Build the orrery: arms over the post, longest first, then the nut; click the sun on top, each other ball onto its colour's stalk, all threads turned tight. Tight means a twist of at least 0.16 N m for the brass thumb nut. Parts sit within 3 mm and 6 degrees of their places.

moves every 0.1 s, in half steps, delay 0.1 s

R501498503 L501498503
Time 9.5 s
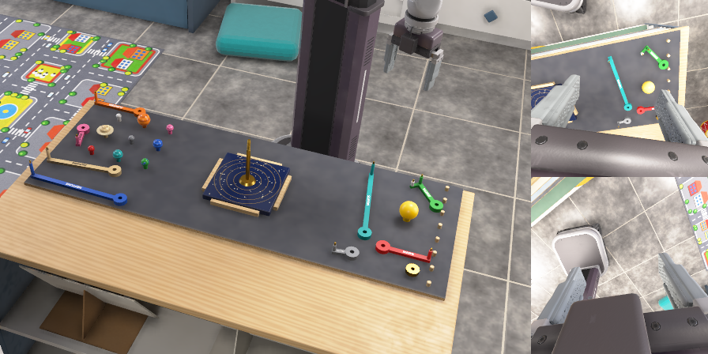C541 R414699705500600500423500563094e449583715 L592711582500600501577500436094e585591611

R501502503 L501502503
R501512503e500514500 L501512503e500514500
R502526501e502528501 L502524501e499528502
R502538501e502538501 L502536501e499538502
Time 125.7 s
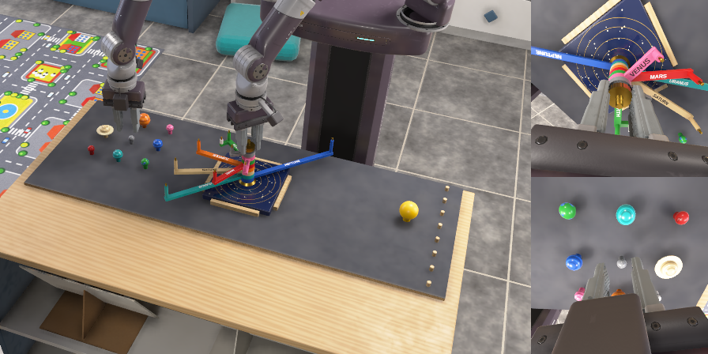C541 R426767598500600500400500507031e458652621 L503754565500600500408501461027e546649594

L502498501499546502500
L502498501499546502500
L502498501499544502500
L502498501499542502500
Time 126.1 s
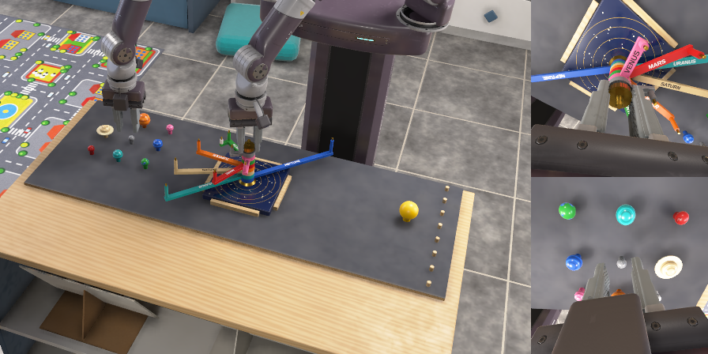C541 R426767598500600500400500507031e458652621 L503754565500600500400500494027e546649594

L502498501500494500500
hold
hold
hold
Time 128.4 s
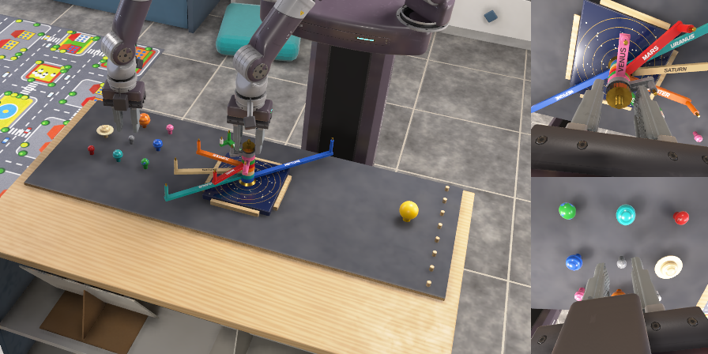C541 R426767598500600500400500507031e458652621 L503754565500600500402500519039e546649594

L504494502
L504474502
L505452503
L513442500499498502500
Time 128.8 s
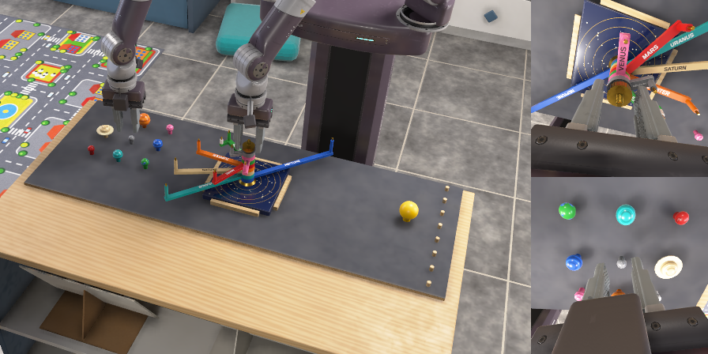C541 R426767598500600500400500507031e458652621 L503751565500600500402500519039e547645595

L531448495500494500503
L561472489500490500500
L590498483500488500503
L603516480500488500500
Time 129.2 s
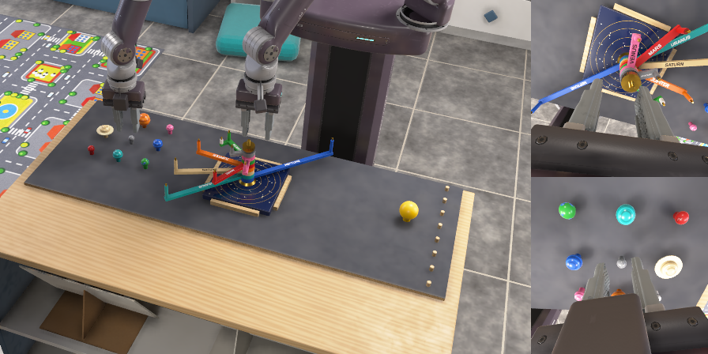C541 R426767598500600500400500507031e458652621 L512743564499600500401499514045e555636594

L602522482501488498500
L600526481501486498500
L597528482501488498504
L600530481500488500500
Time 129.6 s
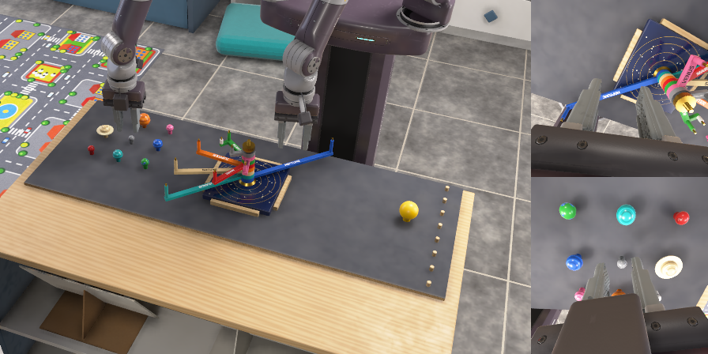C541 R426767598500600500400500507031e458652621 L534748560499600500400499504049e564634588

L598530480498488499503
L600532481498486499500
L599530483499486497500
L600530481499488497500
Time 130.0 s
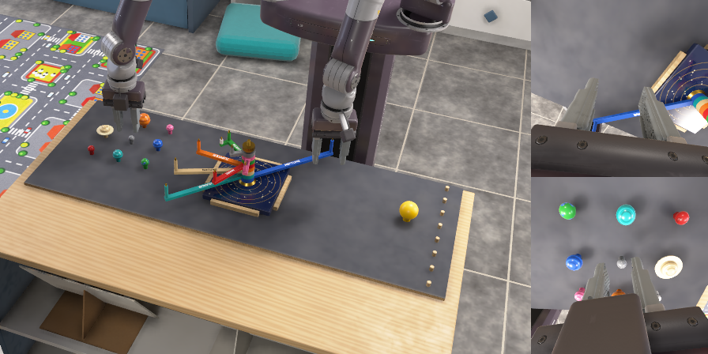C541 R426767598500600500400500507031e458652621 L555755556499600500400499495052e574635581

L600530481500488500504
L600530481500486500500
L598530480498486499503
L597530482499488497500
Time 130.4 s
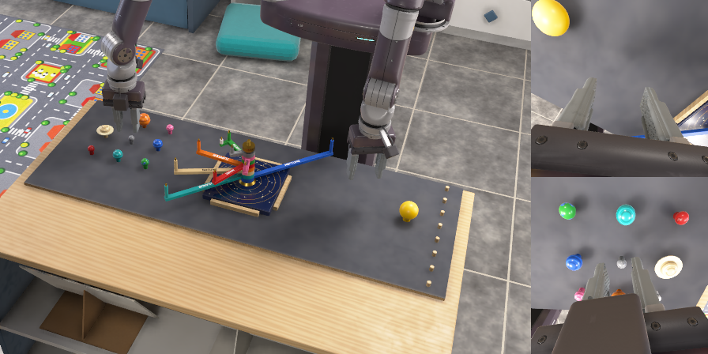C541 R426767598500600500400500507031e458652621 L576762552499600501401499485059e587639574

L595530481499488497500
L580524485498490499500
L556516489498494499500
L531508495
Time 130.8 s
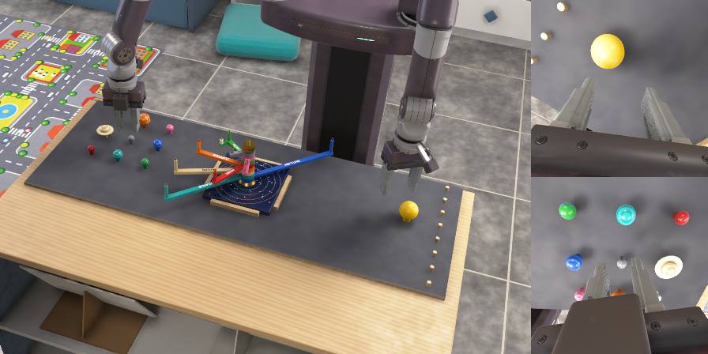C541 R426767598500600500400500507031e458652621 L594767548499600500403499477059e598643570

hold
hold
L500500500500498500500
hold
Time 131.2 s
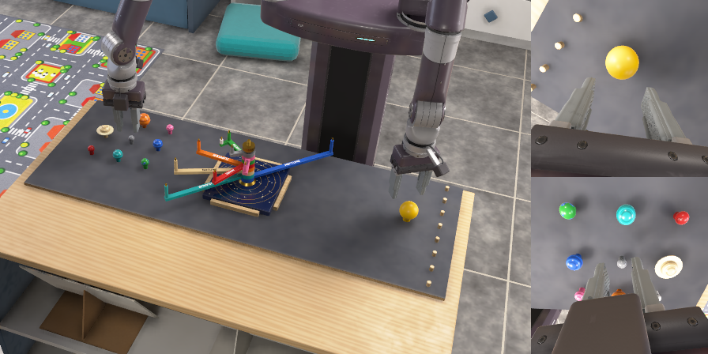C541 R426767598500600500400500507031e458652621 L596768548500600500403500476059e599644569

hold
hold
L508518479
L514536462
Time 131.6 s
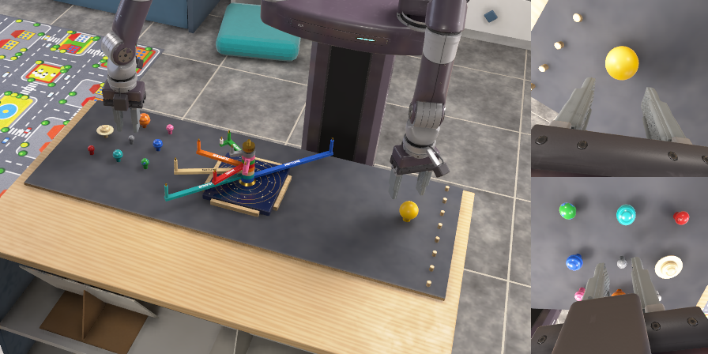C541 R426767598500600500400500507031e458652621 L597770546500600500403500476059e599646568

L512544470
L506542487
L502524501
L501506503
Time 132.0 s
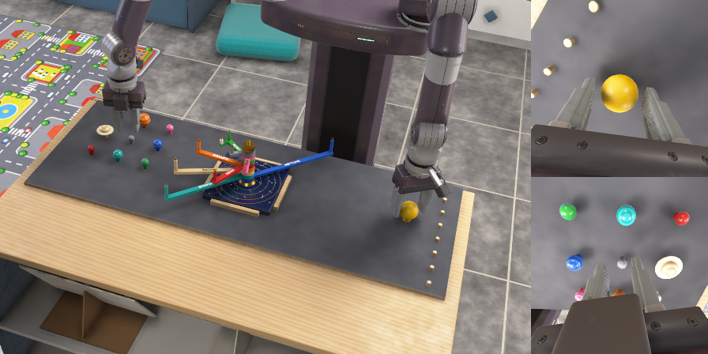C541 R426767598500600500400500507031e458652621 L598778542500600501403500476059e600654565

hold
hold
L502498501500500500460
L502498501500500500460
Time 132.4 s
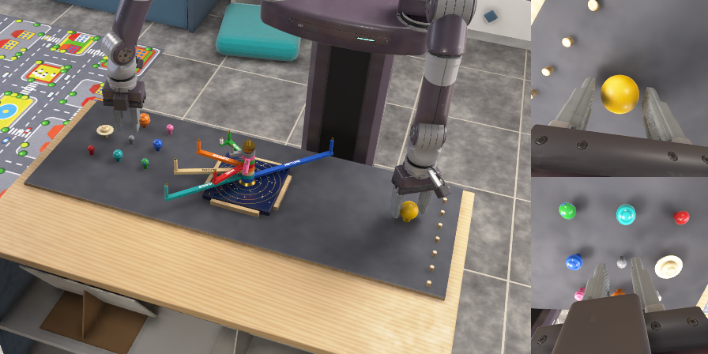C541 R426767598500600500400500507031e458652621 L598778542500600500403500476048e600654565

L502498501500500500460
L502500501500500500490
L501500503500500500490
L501498503500500500490
hold
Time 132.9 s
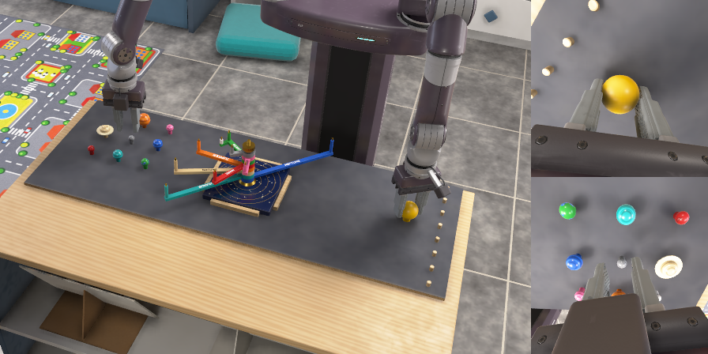C541 R426767598500600500400500507031e458652621 L598778542500600500403500476041e600654565

hold
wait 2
L499474502
L492448503
L469434514
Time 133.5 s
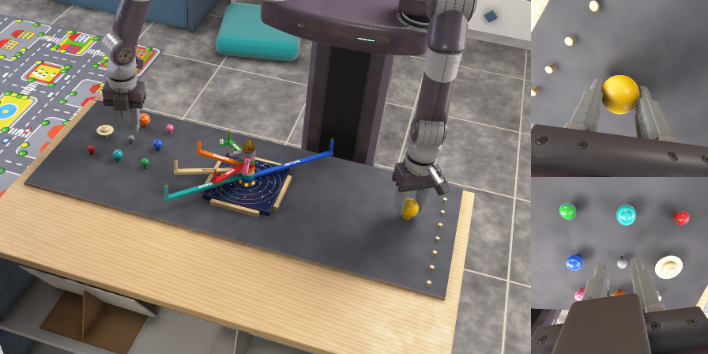C541 R426767598500600500400500507031e458652621 L597773542500600500403500475041e600649566

L443430526500500500500
L421438531
L408448534
L404458538
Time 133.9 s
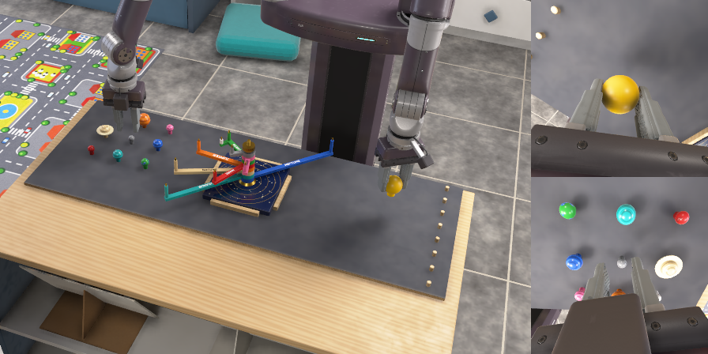C541 R426767598500600500400500507031e458652621 L581759548501600499403500475041e589637574

L401464539
L399470540
L400472539
L397470540
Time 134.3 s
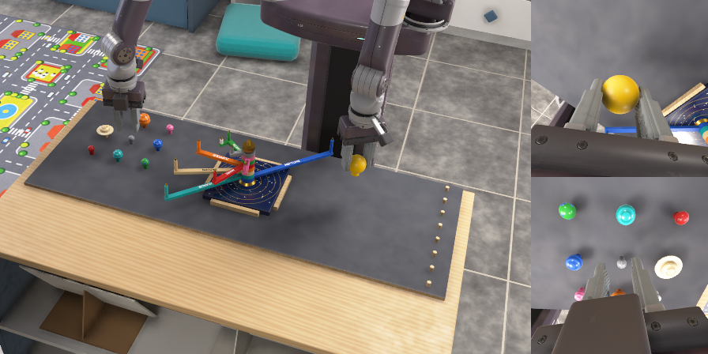C541 R426767598500600500400500507031e458652621 L560753556501600499403501476041e576632583

L397470540
L399470540
L399470540
L398470538
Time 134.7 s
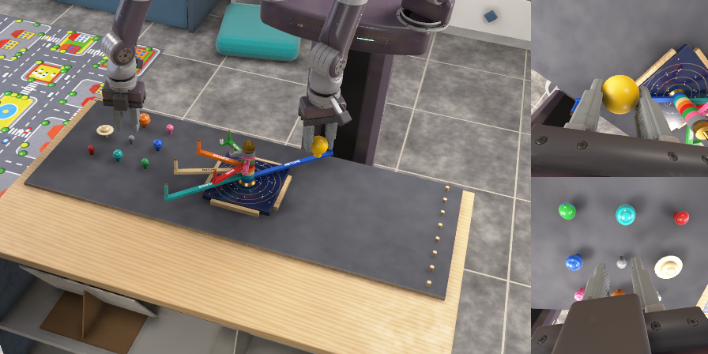C541 R426767598500600500400500507031e458652621 L538746564501600499403501476041e565630592

L400472539
L399472540
L404472538
L418474532
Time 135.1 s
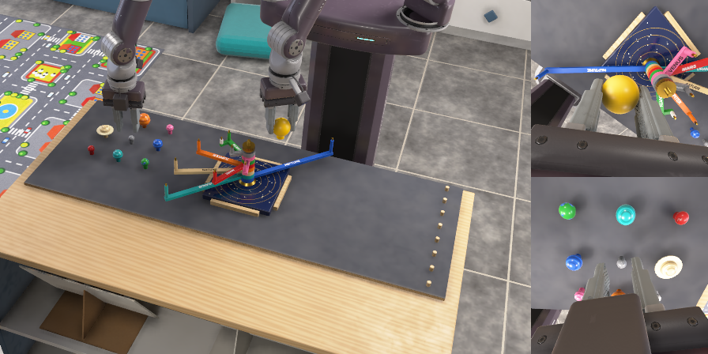C541 R426767598500600500400500507031e458652621 L516740572501600499403501476041e555632599

L440482524
L469490514
hold
hold
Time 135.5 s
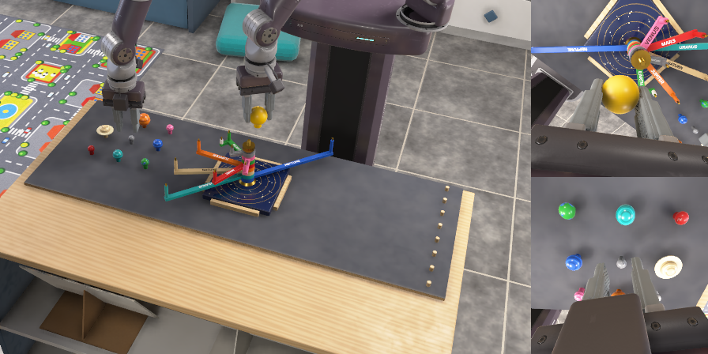C541 R426767598500600500400500507031e458652621 L508738575500600500403500476041e552633601

hold
L502498501
hold
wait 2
R500512513500528500500 L492502480
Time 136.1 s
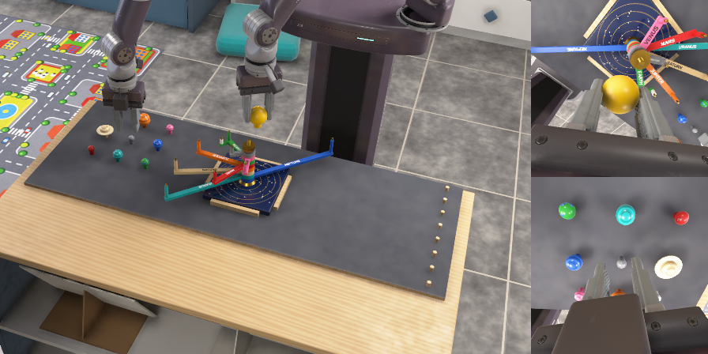C541 R426767598500600500400500507031e458652621 L508738575500600500403500475041e552633601

R499530526500556500500 L479506461
R499542521500568500500 L479512461
R500548513500568500500 L485514471
R502542505499542502500 L493516486499500502500
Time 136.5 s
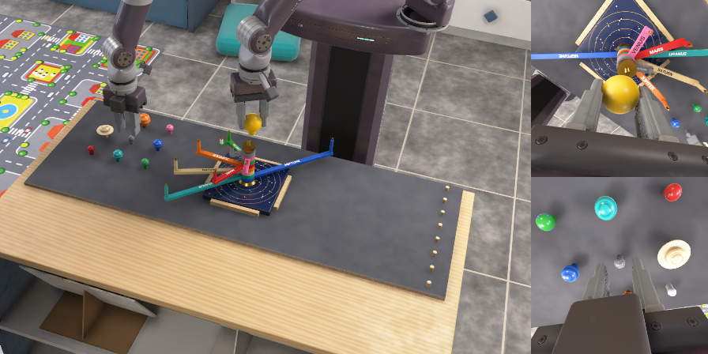C541 R425774602501600500411501545031e455659622 L504740567501600500403501475041e549639597

R504530502499514502500 L499516497
R504514502 L504512502
R504504502500500500469
R502498501 L502498501
